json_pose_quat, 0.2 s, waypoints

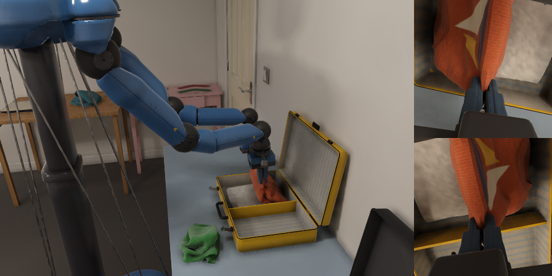R 621 -45 136, 9 6 -99, 99 -7 8, 8. L 628 80 136, 8 -8 -99, -99 7 -8, 8. Base. Camera 163 -1127 831, 19 90 -40, 97 -23 -4
{"right": {"position": [0.621, -0.045, 0.136], "rotation": [0.007, 0.731, 0.681, 0.053], "gripper": 0.008}, "left": {"position": [0.628, 0.080, 0.136], "rotation": [0.001, -0.680, 0.731, -0.054], "gripper": 0.008}, "base": [0.000, 0.000, 0.000]}

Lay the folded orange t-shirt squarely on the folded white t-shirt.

{"right": {"position": [0.609, -0.045, 0.127], "gripper": 0.006}, "left": {"position": [0.616, 0.081, 0.125], "gripper": 0.005}}
